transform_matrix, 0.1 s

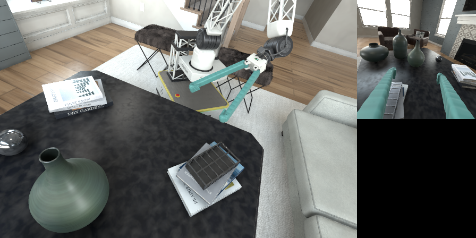R 753 -386 800, 17 -84 -51, -98 -20 0, 190. Camera 1250 -794 1286, -62 36 -70, 36 92 16
matrix: 0.106 -0.980 0.171 0.753 -0.501 -0.201 -0.842 -0.386 0.859 0.003 -0.512 0.800; gripper: 0.190

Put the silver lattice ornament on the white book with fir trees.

matrix: 0.117 -0.976 0.185 0.788 -0.516 -0.218 -0.829 -0.364 0.849 0.002 -0.529 0.762
